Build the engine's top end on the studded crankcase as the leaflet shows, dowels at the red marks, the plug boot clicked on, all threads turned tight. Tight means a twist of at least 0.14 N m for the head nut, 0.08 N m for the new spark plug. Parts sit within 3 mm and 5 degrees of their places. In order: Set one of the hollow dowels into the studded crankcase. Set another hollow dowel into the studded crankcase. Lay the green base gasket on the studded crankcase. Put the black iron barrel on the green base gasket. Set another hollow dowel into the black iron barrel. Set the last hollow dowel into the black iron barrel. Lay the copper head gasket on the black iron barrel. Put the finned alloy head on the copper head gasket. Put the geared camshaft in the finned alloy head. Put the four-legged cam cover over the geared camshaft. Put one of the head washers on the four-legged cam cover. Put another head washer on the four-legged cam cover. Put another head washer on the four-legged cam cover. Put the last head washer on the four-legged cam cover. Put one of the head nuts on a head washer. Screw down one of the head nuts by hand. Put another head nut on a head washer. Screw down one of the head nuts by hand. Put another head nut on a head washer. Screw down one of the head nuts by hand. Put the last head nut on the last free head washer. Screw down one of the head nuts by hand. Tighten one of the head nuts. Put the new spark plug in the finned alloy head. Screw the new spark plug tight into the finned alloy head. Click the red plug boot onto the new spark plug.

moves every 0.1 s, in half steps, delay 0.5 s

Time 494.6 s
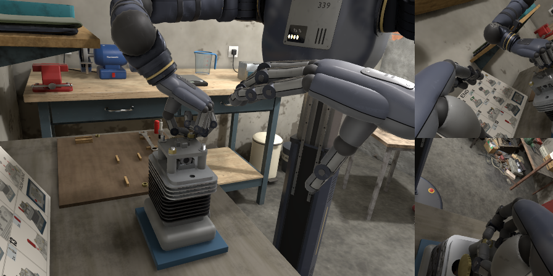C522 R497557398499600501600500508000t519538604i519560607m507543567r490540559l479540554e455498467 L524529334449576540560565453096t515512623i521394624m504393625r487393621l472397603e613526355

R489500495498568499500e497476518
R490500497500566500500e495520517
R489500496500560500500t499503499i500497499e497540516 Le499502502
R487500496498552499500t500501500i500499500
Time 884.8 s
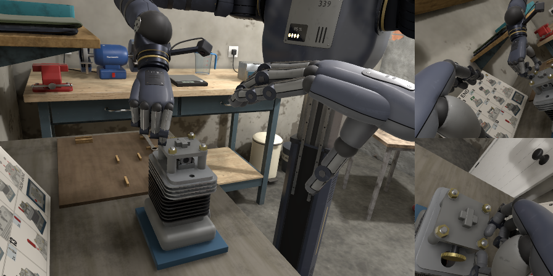C522 R484557392500600500517500401010t517529606i517565608m507543574r490540566l479539559e448486487 L524529334449576540560565453096t515512623i521394624m504393625r487393621l472397603e613526355

Rt501506496i502492495m500501499r500500499l500501499
Rt502513493i503485491m500500497r500500497l500500498
Rt502518489i504480487l501500497
R501500503500504500500t502517490m500500497r500500497l501500497
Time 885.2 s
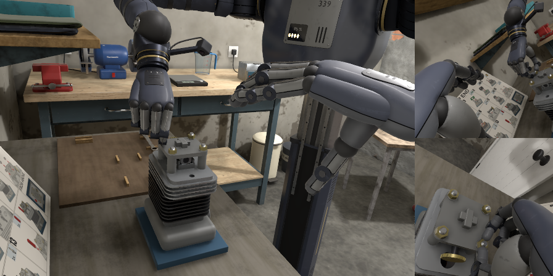C522 R484557392500600500517500402002t518533606i518558609m507543574r490540566l479539559e448486487 L524529333449576540560565453096t515512623i521394624m504393625r487393621l472397603e613526355

R499500504500524500500t502518489m500500497r500500497
R497502503500540500500t502517490i504481488m500500497l500500498
R495500503500530500500t502516491i503482489m500500497r499500497l500500498
Rt503515491i503483489m500500497l500500498
R495502503499504502500t503514492m500500497r500501497l500501498
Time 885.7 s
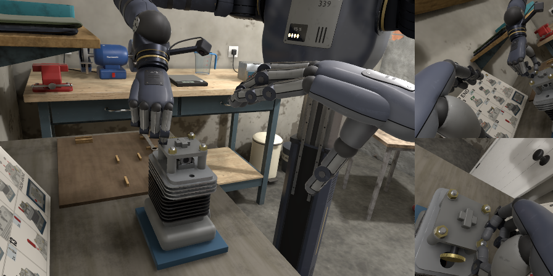C522 R484557392500600500517500402001t518535606i519558608m507543571r491540563l479539557e448486487 L523529333449576540560565453096t515512623i521394624m504393625r487393621l472397603e613526355

Rt503513492i503485490m500500497l500501498
Rt502512493i502486491m500501498r500501498
R495502503500504500500t502511494r499501499l500501499
R495502503500512500500i502487492m500501499l500501499
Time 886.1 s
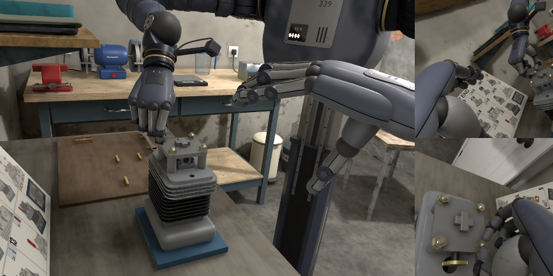C522 R484556392501600500498500400001t516535606i518558609m507543567r490540560l479539554e448487486 L524529333449576540560565453096t515512623i521394624m504393625r487393621l472397603e613526355

R497502503500520500500r500501499e502500492
R499502504500516500500t501511494r500502499l500501499
hold
R499502502
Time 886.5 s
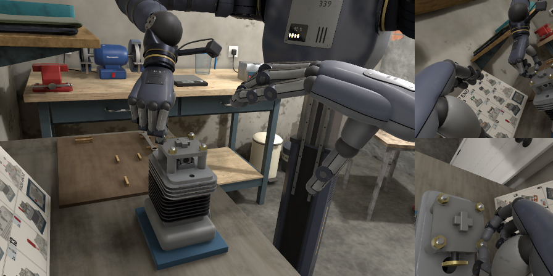C522 R483556392500600500497500400001t517535606i519558609m507544564r490541557l479540552e448488486 L524529333449576540560565453096t515512623i521394624m504393625r487393621l472397603e613526355

hold
Rt501508496
Rt501503499i498495498
Rt500499500i500501500
